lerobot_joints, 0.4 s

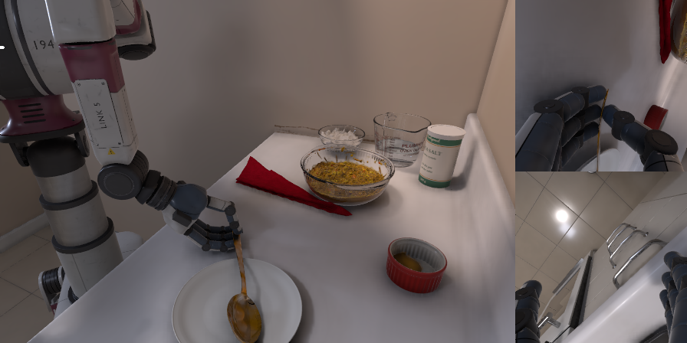R joints 114 10 34 88 -54 -45 -40, 544 -121 53, 0 0 -100, 0 100 0, 126, tips 0 -75 145, 23 74 147, 0 74 147, -23 74 147. L joints 115 -8 4 119 -95 -49 7, 410 360 27, 14 73 -67, 9 66 75, 0, tips 0 10 144, 23 -4 146, 0 -7 146, -23 -7 146. Torso joints 311. Camera 918 251 426, -84 28 -46, 33 94 -4
{"right_j1.pos": 113.8, "right_j2.pos": 10.1, "right_j3.pos": 33.5, "right_j4.pos": 88.1, "right_j5.pos": -53.5, "right_j6.pos": -44.7, "right_j7.pos": -40.1, "right_grip.pos": 100, "right_thumb_x.pos": 0.0, "right_thumb_y.pos": -75.3, "right_thumb_z.pos": 145.1, "right_index_x.pos": 23.0, "right_index_y.pos": 73.6, "right_index_z.pos": 146.7, "right_middle_x.pos": 0.0, "right_middle_y.pos": 73.6, "right_middle_z.pos": 146.7, "right_ring_x.pos": -23.0, "right_ring_y.pos": 73.6, "right_ring_z.pos": 146.7, "left_j1.pos": 115.0, "left_j2.pos": -8.0, "left_j3.pos": 3.9, "left_j4.pos": 118.8, "left_j5.pos": -95.4, "left_j6.pos": -48.7, "left_j7.pos": 7.4, "left_grip.pos": 0, "left_thumb_x.pos": 0.0, "left_thumb_y.pos": 9.8, "left_thumb_z.pos": 144.5, "left_index_x.pos": 23.0, "left_index_y.pos": -3.6, "left_index_z.pos": 146.2, "left_middle_x.pos": 0.0, "left_middle_y.pos": -6.7, "left_middle_z.pos": 146.2, "left_ring_x.pos": -23.0, "left_ring_y.pos": -7.4, "left_ring_z.pos": 146.1, "t1.pos": 310.9}

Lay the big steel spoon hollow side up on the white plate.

{"right_j1.pos": 113.8, "right_j2.pos": 10.1, "right_j3.pos": 33.5, "right_j4.pos": 88.1, "right_j5.pos": -53.5, "right_j6.pos": -44.7, "right_j7.pos": -40.1, "right_grip.pos": 100, "right_thumb_x.pos": 0.0, "right_thumb_y.pos": -75.3, "right_thumb_z.pos": 145.1, "right_index_x.pos": 23.0, "right_index_y.pos": 73.6, "right_index_z.pos": 146.8, "right_middle_x.pos": 0.0, "right_middle_y.pos": 73.6, "right_middle_z.pos": 146.8, "right_ring_x.pos": -23.0, "right_ring_y.pos": 73.6, "right_ring_z.pos": 146.8, "left_j1.pos": 115.0, "left_j2.pos": -8.0, "left_j3.pos": 3.9, "left_j4.pos": 118.8, "left_j5.pos": -95.3, "left_j6.pos": -48.7, "left_j7.pos": 7.4, "left_grip.pos": 15, "left_thumb_x.pos": 0.0, "left_thumb_y.pos": 21.8, "left_thumb_z.pos": 144.5, "left_index_x.pos": 23.0, "left_index_y.pos": -19.0, "left_index_z.pos": 146.3, "left_middle_x.pos": 0.0, "left_middle_y.pos": -19.1, "left_middle_z.pos": 146.3, "left_ring_x.pos": -23.0, "left_ring_y.pos": -19.9, "left_ring_z.pos": 146.2, "t1.pos": 311.0}
